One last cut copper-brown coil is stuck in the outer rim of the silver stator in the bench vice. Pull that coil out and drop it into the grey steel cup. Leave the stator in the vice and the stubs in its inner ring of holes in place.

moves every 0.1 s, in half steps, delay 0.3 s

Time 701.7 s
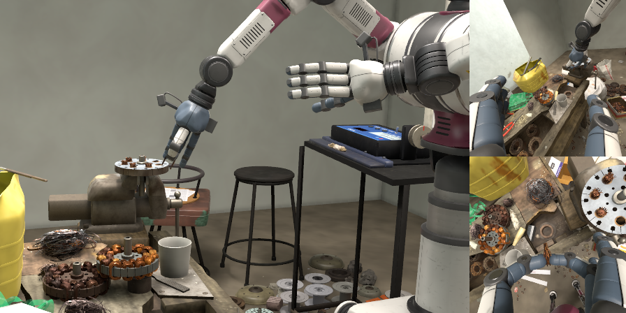C511 R462573607456589490500511599002t500489628i523579645m500509629r477577645e544467628 L532526543410525535542538582126t500576645i523426647m500426647r477426647e642477480

R510532443502448523500
R510542439500458518500
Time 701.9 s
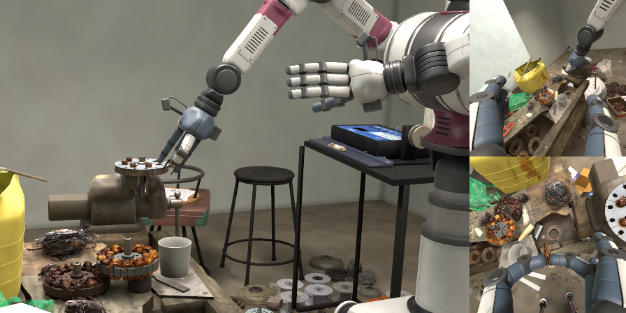C511 R464575601450585482480509598002t500489628i523579645m500509629r477577645e542467630 L532526543410525535542538582126t500576645i523426647m500426647r477426647e642477480

R512554431500470512500
R512566431499486506500
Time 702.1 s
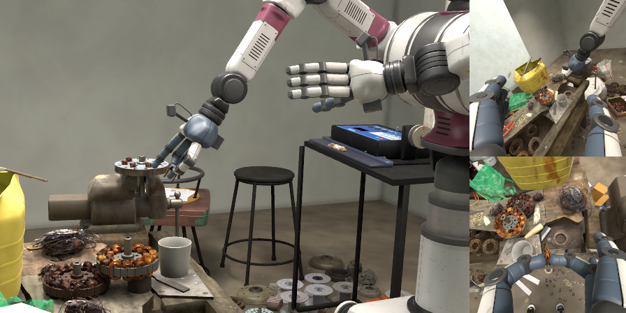C511 R465578594447581473461505592002t500489628i523579645m500509629r477577645e539469634 L532526543410525535542538582126t500576645i523426647m500426647r477426647e642477480

R511572437500496502500
R510570449
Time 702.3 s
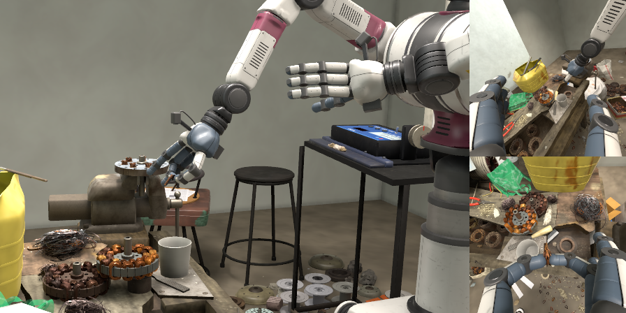C511 R466582588447577465446501584002t500489628i523579645m500509629r477577645e535473636 L532526543410525535542538582126t500576645i523426647m500426647r477426647e642477480

R507562465
R504548478
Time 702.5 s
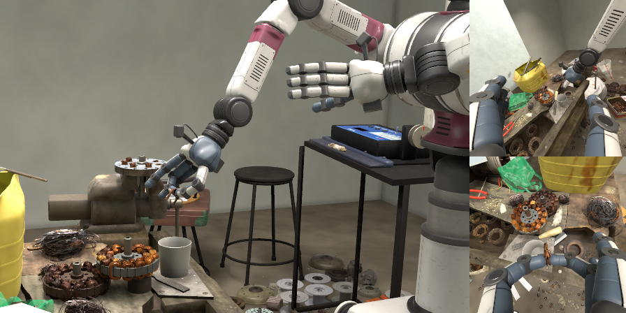C511 R467589580447576461441500581002t500489628i523579645m500509629r477577645e534480632 L532526543410525535542538582126t500576645i523426647m500426647r477426647e642477480

R502534488
R503518495
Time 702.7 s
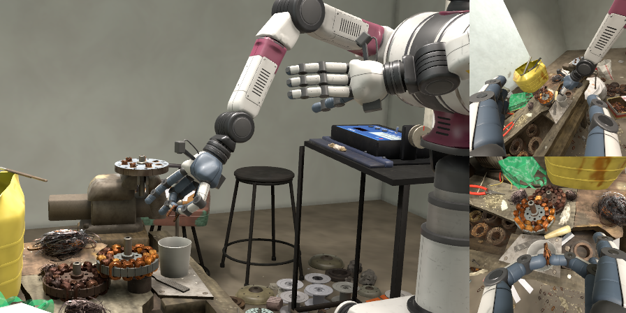C511 R468596575447576461441500581002t500489628i523579645m500509629r477577645e535487627 L532526543410525535542538582126t500576645i523426647m500426647r477426647e642477480

hold
R500500500
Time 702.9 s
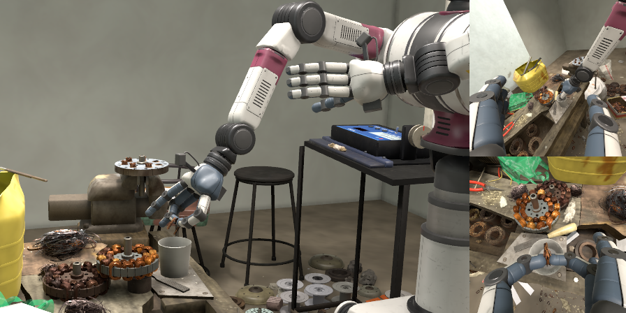C511 R469601572447576461441500581002t500489628i523579645m500509629r477577645e535492624 L532526543410525535542538582126t500576645i523426647m500426647r477426647e642477480

hold
hold
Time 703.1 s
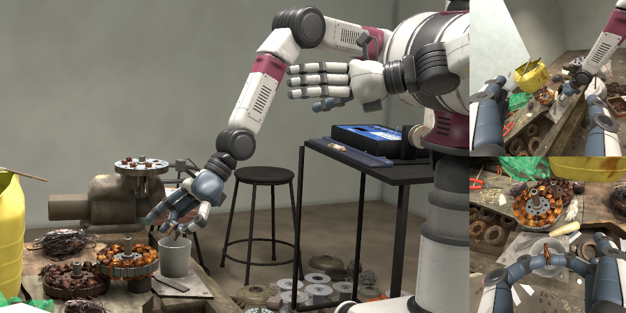C511 R469604571447575461441500581002t500489628i523579645m500509629r477577645e535495623 L532526543410525535542538582126t500576645i523426647m500426647r477426647e642477480

R500502500t500509495m500483487
Rt500501500m500499500
R500504500t500498500m500501500
Rt500497500m500501500
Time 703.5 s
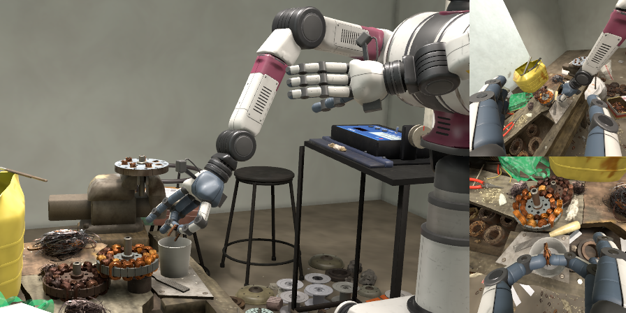C511 R469604571447575461441500581002t500489628i523579645m500509629r477577645e535495623 L532526543410525535542538582126t500576645i523426647m500426647r477426647e642477480

Rt500496499m500502499
R500498500t500492501i500507496m500507499r500507496
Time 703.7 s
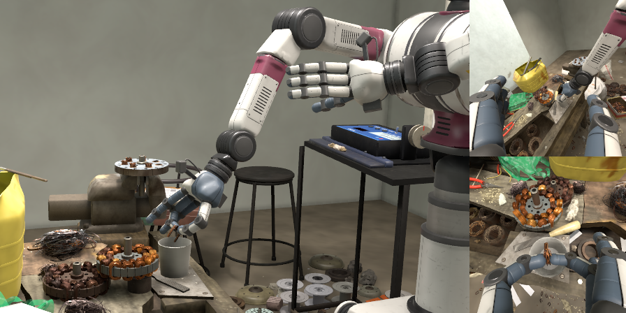C511 R469604571447575461441500581005t500488628i523579645m500511630r477577645e535495623 L532526543410525535542538582126t500576645i523426647m500426647r477426647e642477480

R500482502t500483501i500514492m500517500r500514492
R504462503i500517489m500517501r500517490
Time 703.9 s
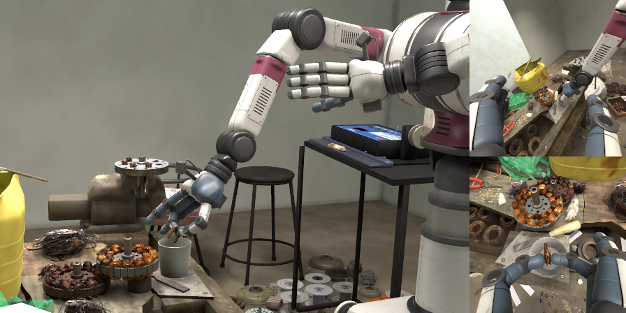C511 R469604571447575461441500581008t500486628i523579645m500512630r477577645e535495623 L532526543410525535542538582126t500576645i523426647m500426647r477426647e642477480

R509440506i500513491r500516490
R514430511t500494500i500510492r500512491
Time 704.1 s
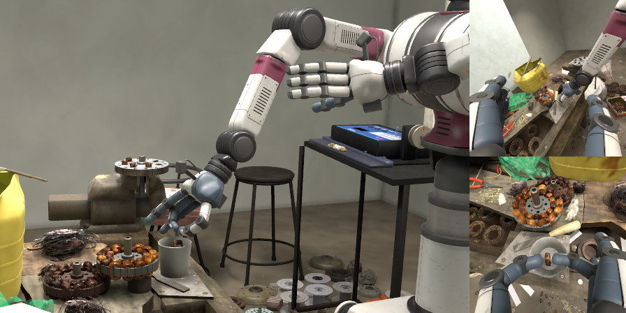C511 R469604571447575461441500581016t500482629i523582643m500516629r477581644e535495623 L532526543410525535542538582126t500576645i523426647m500426647r477426647e642477480

R521422517i500507494r500507494
R529420520r500503497
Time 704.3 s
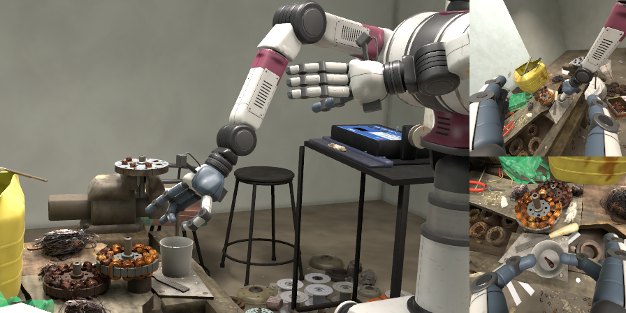C511 R469599572447575461441500581037t500472629i523593637m500527630r477592637e535492624 L532526543410525535542538582126t500576645i523426647m500426647r477426647e642477480

R532426523
R532436523
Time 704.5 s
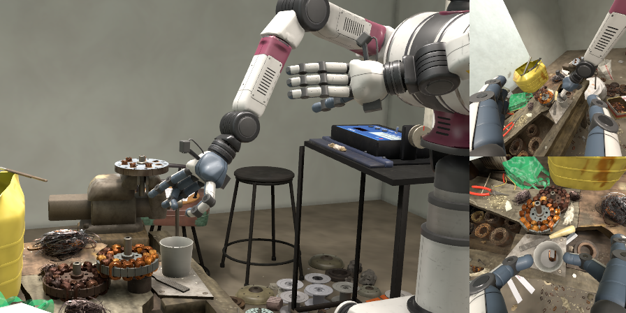C511 R471591573447575461441500581043t500469629i523599632m500530630r477599632e537485625 L532526543410525535542538582126t500576645i523426647m500426647r477426647e642477480

R529452520
R521464517i500501500
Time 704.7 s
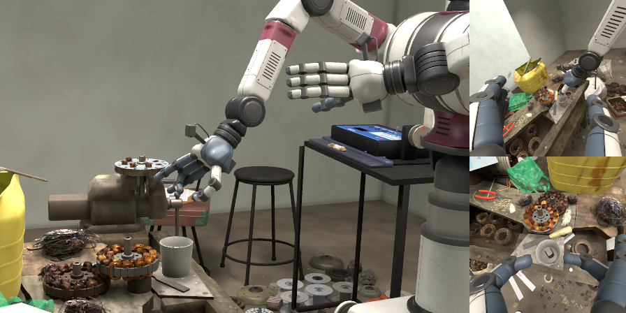C511 R474583576447575461441500581045t500468629i523602630m500530630r477598633e539476627 L532526543410525535543538582126t500576645i523426647m500426647r477426647e642477480

R513480509
hold
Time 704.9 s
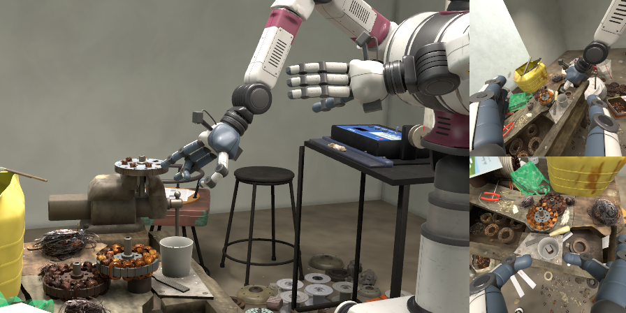C511 R478577578447575461441500581045t500468629i523602629m500530630r477599633e542469629 L532526543410525535543538582126t500576645i523426647m500426647r477426647e642477480

hold
hold
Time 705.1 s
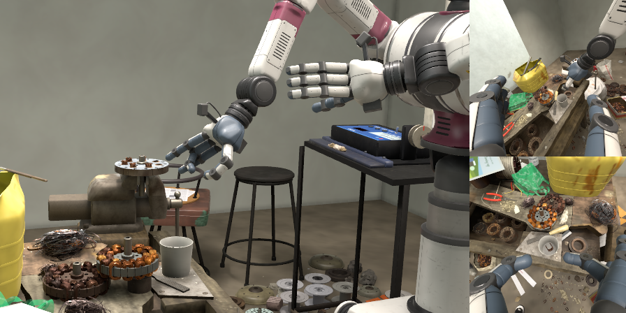C511 R480573580447575461441500581045t500468629i523603629m500531630r477599633e544464631 L532526543410525535542538582126t500576645i523426647m500426647r477426647e642477480

hold
hold
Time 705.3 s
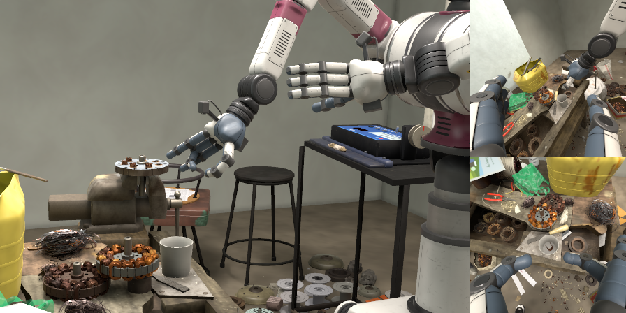C511 R480573580447575461441500581045t500468629i523603629m500531630r477599633e544463631 L532526543410525535542538582126t500576645i523426647m500426647r477426647e642477480

hold
hold
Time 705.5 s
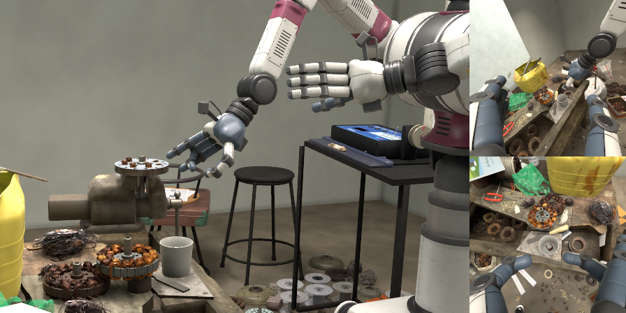C511 R480573580447575461441500581045t500468629i523603629m500531630r477599633e544463631 L532526543410525535542538582126t500576645i523426647m500426647r477426647e642477480

hold
hold
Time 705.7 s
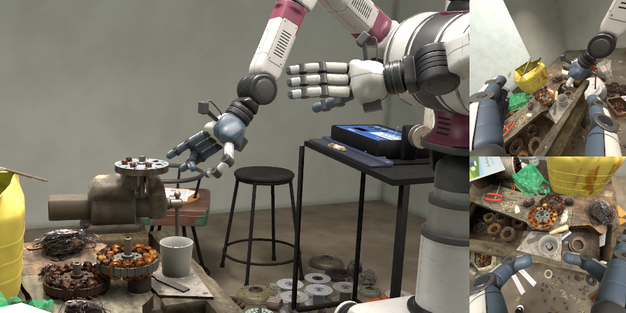C511 R480573580447575461441500581045t500468629i523603629m500531630r477599633e544463631 L532526543410525535542538582126t500576645i523426647m500426647r477426647e642477480

hold
hold
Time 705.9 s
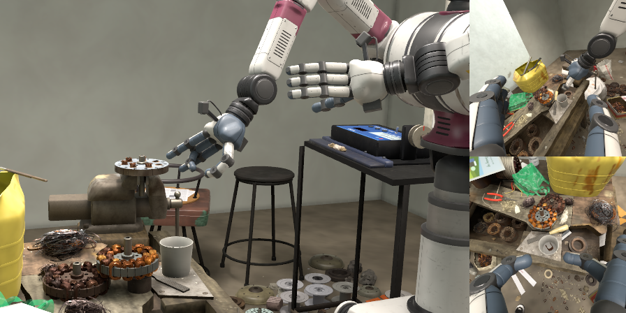C511 R480573580447575461441500581045t500468629i523603629m500531630r477599633e544463631 L532526543410525535542538582126t500576645i523426647m500426647r477426647e642477480

hold
hold
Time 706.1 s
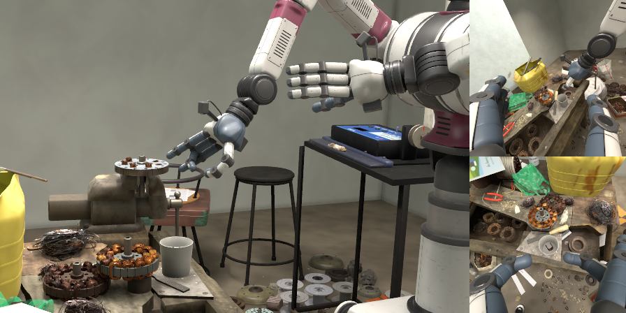C511 R480573580447575461441500581045t500468629i523603629m500531630r477599633e544463631 L532526543410525535542538582126t500576645i523426647m500426647r477426647e642477480

done
